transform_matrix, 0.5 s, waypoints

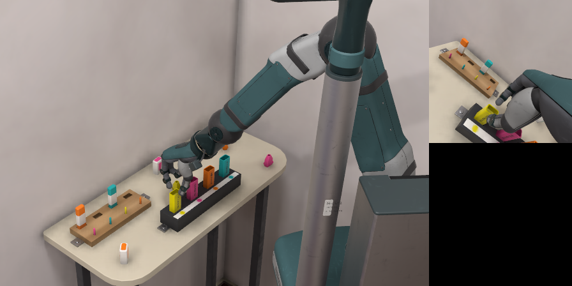R 365 390 99, -3 5 -100, 70 72 2, 11, tips 15 28 124, 15 66 126, 7 43 73. Base. Camera -905 455 1083, 82 -10 -56, -10 -99 3
matrix: -0.715 0.699 -0.028 0.365 0.697 0.715 0.051 0.390 0.056 0.017 -0.998 0.099; gripper: 0.011; thumb: 0.015 0.028 0.124; index: 0.015 0.066 0.126; middle: 0.007 0.043 0.073
base: 0.000 0.000 0.000

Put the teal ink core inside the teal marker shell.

matrix: -0.709 0.700 -0.087 0.404 0.695 0.714 0.083 0.522 0.120 -0.002 -0.993 0.111; gripper: 0.012; thumb: 0.015 0.027 0.124; middle: 0.007 0.044 0.074
